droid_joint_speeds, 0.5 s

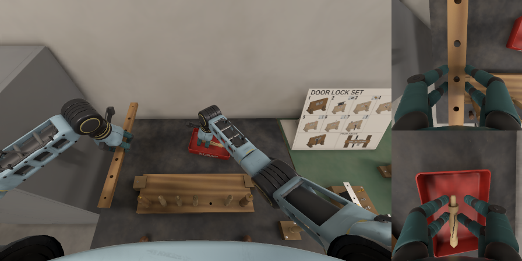R joints 36 -4 -36 53 15 -76 46, 545 -41 50, 15 5 -99, 96 -26 13, 25, tips 19 -21 131, 19 20 131, -19 8 127, -19 -21 131. L joints 20 60 -32 123 54 -89 134, 424 270 209, 21 -1 -98, 0 -100 1, 23, tips 19 20 131, 19 -20 130, -19 -20 130, -19 19 131. Torso joints 823. Base. Head 0 55. Camera 126 2 732, 57 0 -82, 0 -100 0

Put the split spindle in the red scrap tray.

[0.04, -0.05, 0.00, -0.20, -0.01, 0.13, -0.01, 0.78, 0.000, 0.000, 0.000, 0.000, 0.000, 0.000, 0.000, 0.000, 0.000, 0.000, 0.000, 0.000, 0.00, 0.00, 0.00, 0.00, 0.00, 0.00, 0.00, 0.92, 0.000, 0.000, 0.000, 0.000, 0.000, 0.000, 0.000, 0.000, 0.000, 0.000, 0.000, 0.000, 0.000, 0.000, 0.000, 0.000, 0.00, 0.00]
